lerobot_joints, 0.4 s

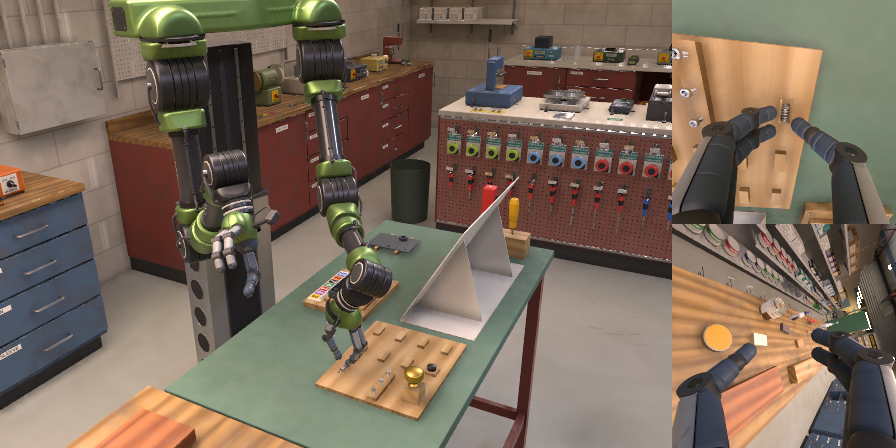R joints 15 -1 142 0 -108 41, 500 -396 1259, 69 -62 -38, 0 -52 85, 60, tips 0 -39 145, 12 38 146, -12 38 146. L joints -33 24 60 31 -110 52, 451 -82 911, 0 0 -100, -97 -26 0, 16, tips 0 17 145, 12 -16 147, -12 -16 146. Torso joints 796. Base. Camera 1337 -963 1760, -66 65 -38, 71 71 -3
{"right_j1.pos": 15.5, "right_j2.pos": -1.4, "right_j3.pos": 142.4, "right_j4.pos": 0.4, "right_j5.pos": -107.8, "right_j6.pos": 40.9, "right_grip.pos": 48, "right_thumb_x.pos": 0.0, "right_thumb_y.pos": -39.5, "right_thumb_z.pos": 145.3, "right_index_x.pos": 11.5, "right_index_y.pos": 37.7, "right_index_z.pos": 146.2, "right_middle_x.pos": -11.5, "right_middle_y.pos": 38.0, "right_middle_z.pos": 146.3, "left_j1.pos": -32.9, "left_j2.pos": 23.6, "left_j3.pos": 60.2, "left_j4.pos": 30.6, "left_j5.pos": -110.1, "left_j6.pos": 51.9, "left_grip.pos": 12, "left_thumb_x.pos": 0.0, "left_thumb_y.pos": 16.7, "left_thumb_z.pos": 145.5, "left_index_x.pos": 11.5, "left_index_y.pos": -16.3, "left_index_z.pos": 147.0, "left_middle_x.pos": -11.5, "left_middle_y.pos": -15.6, "left_middle_z.pos": 146.5, "t1.pos": 795.6, "forward.pos": 0.0, "left.pos": 0.0, "turn_left.pos": 0.0}

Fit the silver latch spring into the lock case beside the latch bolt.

{"right_j1.pos": 15.5, "right_j2.pos": -1.4, "right_j3.pos": 142.4, "right_j4.pos": 0.4, "right_j5.pos": -107.8, "right_j6.pos": 40.9, "right_grip.pos": 48, "right_thumb_x.pos": 0.0, "right_thumb_y.pos": -40.0, "right_thumb_z.pos": 145.3, "right_index_x.pos": 11.5, "right_index_y.pos": 37.9, "right_index_z.pos": 146.1, "right_middle_x.pos": -11.5, "right_middle_y.pos": 38.8, "right_middle_z.pos": 146.8, "left_j1.pos": -33.0, "left_j2.pos": 24.6, "left_j3.pos": 54.3, "left_j4.pos": 29.9, "left_j5.pos": -105.9, "left_j6.pos": 49.4, "left_grip.pos": 12, "left_thumb_x.pos": 0.0, "left_thumb_y.pos": 16.7, "left_thumb_z.pos": 145.7, "left_index_x.pos": 11.5, "left_index_y.pos": -16.2, "left_index_z.pos": 147.0, "left_middle_x.pos": -11.5, "left_middle_y.pos": -15.8, "left_middle_z.pos": 147.2, "t1.pos": 795.7, "forward.pos": 0.0, "left.pos": 0.0, "turn_left.pos": 0.0}
